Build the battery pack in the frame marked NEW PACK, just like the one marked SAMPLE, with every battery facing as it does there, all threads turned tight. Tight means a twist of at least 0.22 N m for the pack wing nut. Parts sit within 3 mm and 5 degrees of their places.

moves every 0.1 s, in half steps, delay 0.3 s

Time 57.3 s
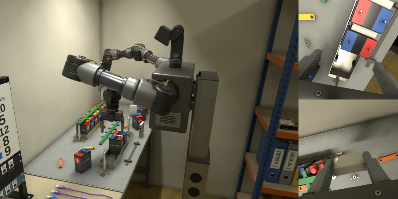C520 R408636682477597504518500598055e483556665 L450652526499600500600501505098e423555476

R542496365498460499500 L402502408500422500500e510506387
R543502359498460499500 L405504411500426500500e513510398
R540506355498460499500 L413504418500432500500
R541508357496460499500 L434504435498448500500
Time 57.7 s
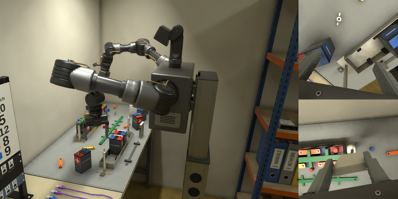C520 R413628662477597499499501600055e490551669 L432653509500600500585500553098e424556452

R542510357496460499500 L455502457498464500500
R543510360496460499500e471490474 L479500480498482500500
R543510360498460499500
R542508357498460499500 L498500500500500502500
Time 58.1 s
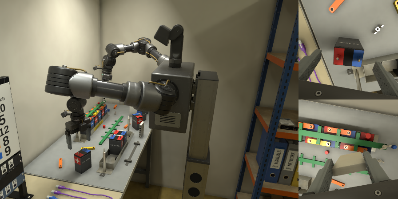C520 R421629635479597492473502596055e489549668 L417653494500600500556500583098e426558440

R542508357498460499500 L500500500
R542508357497460497500
R543510359497460497500e439490434
R543508360498460499500e437490424
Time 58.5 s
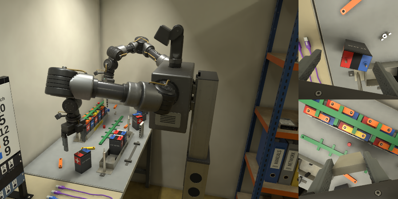C520 R430630609482597486449503586055e481547660 L415653493500600500552500586098e426558439

R545508358498460499500e437490414
R545508358498460499500e437494406
R545508360497460497500e441494397
R543508360498460499500
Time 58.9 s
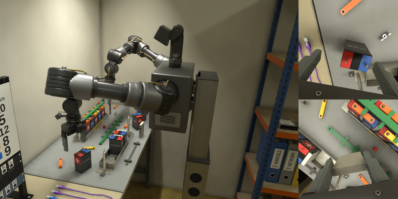C520 R438632583487597482429504570055e470545646 L415653493499600500552500585098e426558439

R544506362498460499500
R544508362498462499500
R545508366500462498500
R541516375500466498500
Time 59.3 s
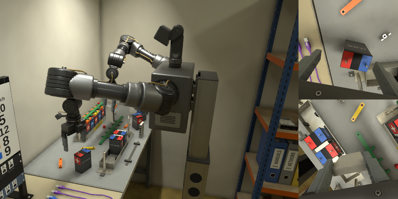C520 R446634556494597478413505549055e459545625 L415653493499600500552500585098e426558439

R535524395500470498500
R522528429498480499500
R513526460498488500500
R505516486
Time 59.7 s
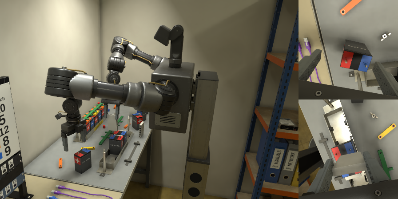C520 R454636532500597477404507527055e453547603 L415653493499600500552500585098e426558439

hold
hold
hold
hold
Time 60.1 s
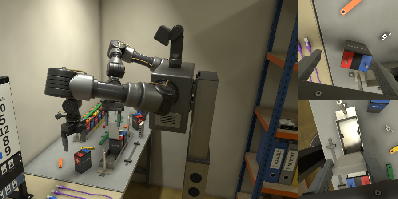C520 R457640524502597477402507520055e451550597 L415653493499600500552500585098e426558439

R498518500500498500500
R499540502498498500500e493526496
R500568502
R500584502
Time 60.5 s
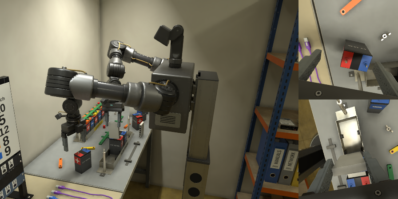C520 R457640524502597477402507520055e451550598 L415653493499600500552500585098e426558439

R501578504
R501562506
R501538504
R503526503
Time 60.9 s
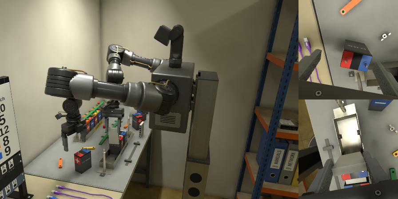C520 R457653524502597476402507519055e448561596 L415653493499600500552500585098e426558439

R498512500
R498506500
R500504500501500504500
R504508501502500508500
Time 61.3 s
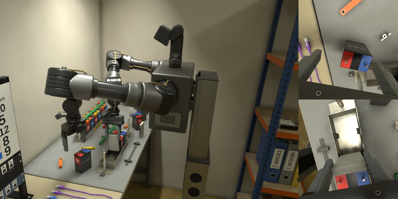C520 R457661525502597476402507519055e448566596 L415653493499600500552500585098e426558439

R508514500502500510500
R508520498502500510500
R506528499
R502532500
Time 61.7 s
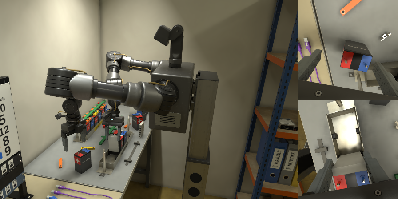C520 R457662525499597477402504519056e447566595 L415653493499600500552500585098e426558439

R500528500
R500518500500500500512
hold
hold
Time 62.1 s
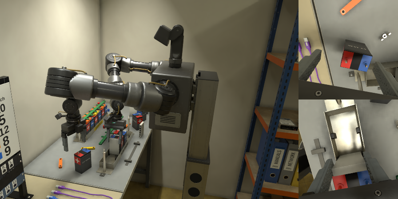C520 R458667525496597477402500519055e447571593 L415653493499600500552500585098e426558439

hold
R500498500
R500484500 L509504502
R500464500 L518506506
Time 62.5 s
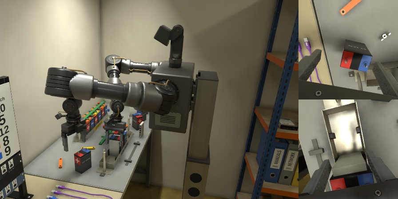C520 R458669525496597477402500519067e447572593 L415653493499600500552500585098e426558439

R500436500 L529512508
R496422507e511430512 L533512511
R466430547504500499500 L533514509
R431450590508500498500 L527510508
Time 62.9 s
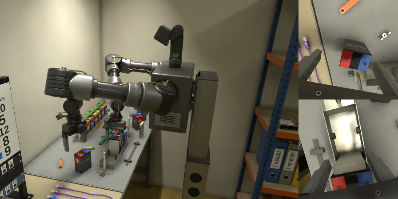C520 R458665525496597477402500519067e447567593 L417654494500600500552500585098e426559440

R410470617512500497500 L514508505
R409482620512500497500 L505504505
R413488613510500498500
R421488601510500498500
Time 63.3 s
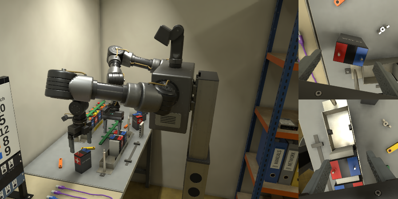C520 R450653535496598480402500519067e450556606 L423657495499600500552500585098e425561441

R440492578
R459494553506500501500
R480498527
R492498510
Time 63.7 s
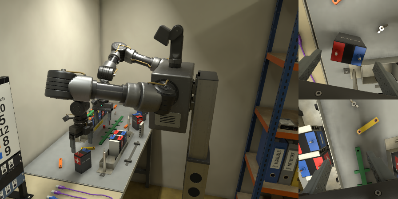C520 R434650555498599487402501519067e453554618 L423657495499600500552500585098e425561441

hold
hold
hold
L500520502
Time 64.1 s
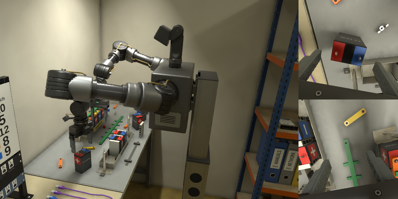C520 R430650561498599489402500519067e454553619 L423657495499600500552500585098e425561441

L500544502500500498500
L500568500
L500574500e490548517
L500560500e493538514
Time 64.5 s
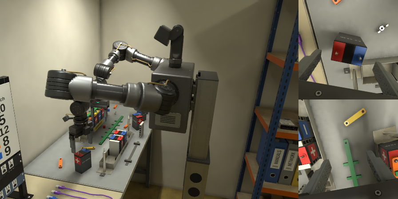C520 R430650561498599489402500519067e454553619 L423659495500600500552500585098e424563441

L500536502500500502460
L500514502
hold
hold
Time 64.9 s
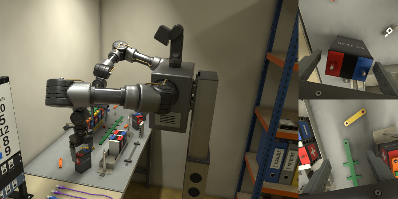C520 R430650560498599489402500519067e454553619 L423671495501600500552500585098e423571444

hold
hold
R500500502500502500500 L500498500
R500498502500510500500 L500484500
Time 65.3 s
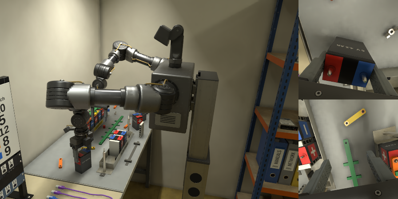C520 R430650560498599489402500519067e454553619 L423672495500600500552500585070e423571444

R500498500502522500531e500492492 L500466500500504500500
R500496500503544497500 L500434502500526500500
R500496502505562497500 L502408501500554500500
R502494501505578497500 L502388501500576500500
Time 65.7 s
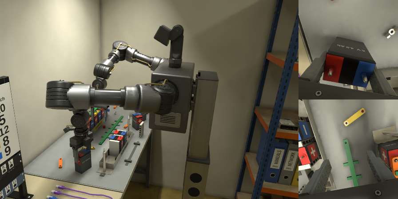C520 R430650561497599489403500523067e454553619 L423671495500600500552500585070e423570443

R503496503505584497500 L500386502500584500500
R501496504505588497500 L499388502500586500500
R501496504505588497500 L500400500500582500500e526424490
R502494501503588495500 L500422500500564500500e523440493
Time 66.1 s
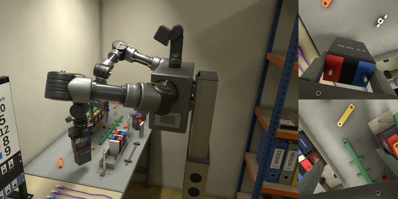C520 R429649561496600493420501560098e453553617 L423655495500600500578500562070e426556441

R502494501503588495500 L502446500500544500500e517458494
R502496501501584494500 L500470500500522500500e510478498
R502496501501576494500
R502496500501558496500e500492492
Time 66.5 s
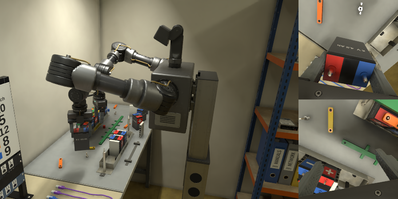C520 R430648561497600498465500594098e452555615 L423639495500600500598500518070e430545440

R502498500501540498500e502482489
R502498500500520500500
R502498500500508500500
L502494501
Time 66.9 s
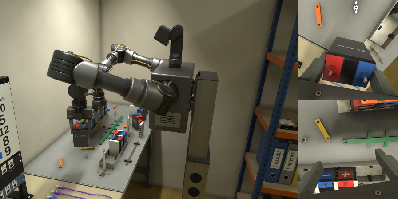C520 R430648561500600500510500599098e452555613 L423636496500600500599500512070e430544440

hold
R502500501
hold
hold
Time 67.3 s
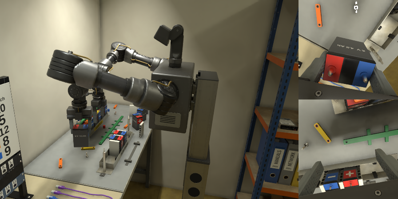C520 R430647561500600500517500599098e452554613 L423636495500600500599500512070e430544440

L504494501
hold
hold
hold
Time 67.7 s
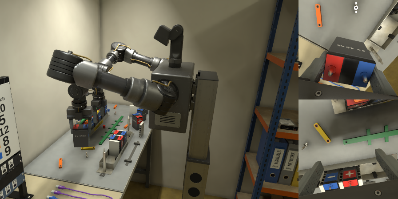C520 R430647561500600500516500599098e452554613 L423636495500600500599500512070e430544440

B499500499
B494500490
B483500474
R505498503 B471501456
L510490506 B462502441
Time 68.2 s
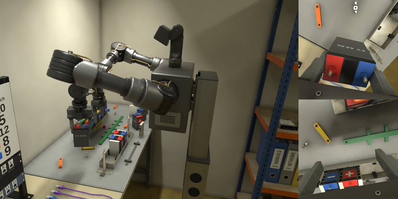C520 R430648561500600500517500599098e453554614 L423636496500600500599500512070e431544440

R512494506 B457503432
B456503432
R502500500500502500500 B458502438
R497500497 B465502449
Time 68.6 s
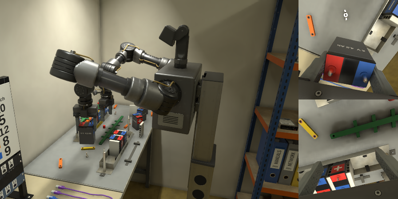C520 R447648573500600500530500596098e481554623 L432637509501600500600499499070e432544455

B474501462
R498500499 B487501481
R496502501 L496496501
R494504499500498498500 L494498499
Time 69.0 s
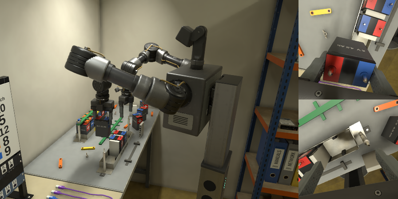C520 R473647585500600500546500589098e512554628 L447636524500600500598500481070e437544470

R493502497
hold
hold
hold
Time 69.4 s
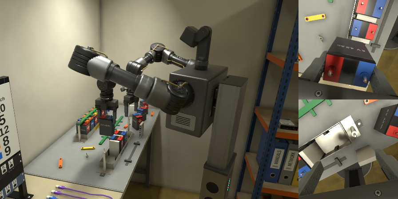C520 R475648586501600500547500588098e513554627 L448636525500600500598500480070e437544470

hold
hold
hold
hold
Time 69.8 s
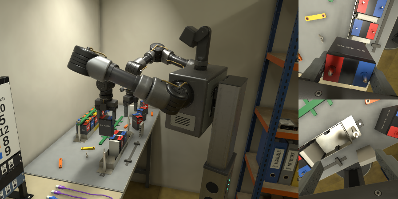C520 R476647585500600500547500588098e513554627 L448636525500600500598500480070e437544470

L504494499
R503498505 L506496499
R507500519 L512502491
R512502540 L525512482
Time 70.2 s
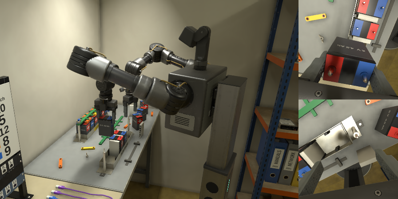C520 R475647585501600500547500588098e513554627 L448636525500600500598500480070e437544470

R521506573 L539524472
R528506602 L544530469
R533508624 L537526475
R535510632 L523516486
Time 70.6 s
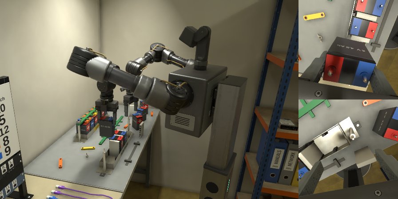C520 R476648589501600500547500588098e514554630 L450638524500600500598500480070e437545469

R535514632e570504572 L511506495
R535518633e573504567
R535518632500500502500
R534520630
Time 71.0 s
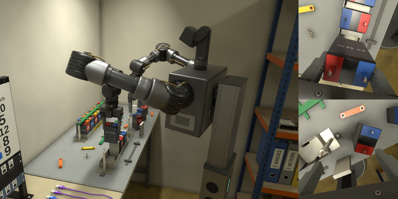C520 R482650613500600500547500588098e529556648 L456644519500600500598500480070e435549468

R532520620
R528522602 L502494500
R521518571
R512512540
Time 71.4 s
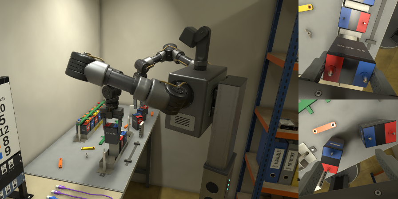C520 R488653638500600499547501588098e542558659 L457644519500600500598500480070e435549468

R506506515
hold
hold
hold
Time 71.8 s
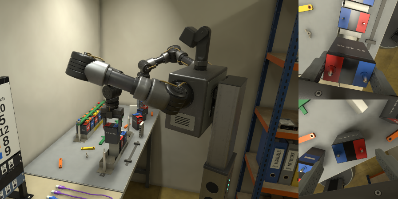C520 R492656650500600499547501588098e546560662 L457644519500600500598500480070e435549468

R500508500 L500508500500498502500
R498518500 L500522500
R498524500 L500548500
R498526500 L499564502e488548519
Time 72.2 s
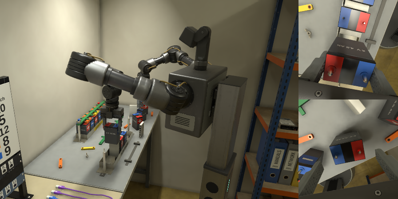C520 R492657650500600500547500588098e546560662 L457644519500600500598500480070e435549468

R500528500 L499570504e486556518
R500532500 L501562504e490548519
R500534500 L503548505e493538516
R502536500 L503538503e497530515
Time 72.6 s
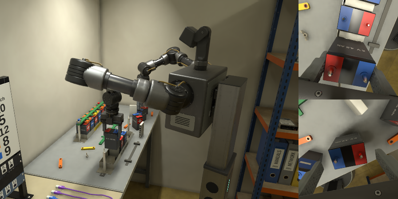C520 R491662651500600500547500588098e545564662 L456656519499600500598500481070e433558471

R502532500 L502536501e496530509
R502528500 L502538500e495530505
R500520500 L500536500e497532507
R500512500 L500526500e499524506
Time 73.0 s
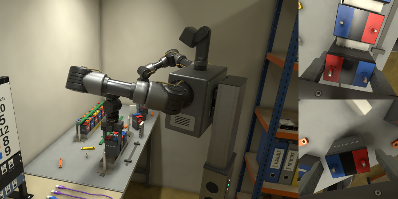C520 R492669651500600500547500588098e543568662 L456665520500600500598500481070e432566474

R502508500 L500514500e498510500
R502504500500500500460 L502510500502500501512e501506504
R502504500
hold
